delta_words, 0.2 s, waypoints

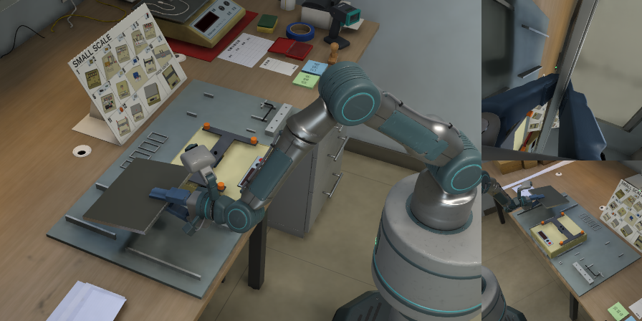R -202 1102 1120, -89 17 42, -16 -98 7, 2. Base. Camera 1259, 1 66 75, 100 -1 0

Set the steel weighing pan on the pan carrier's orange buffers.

R left 1 tipaway 0 close 2 B462499501
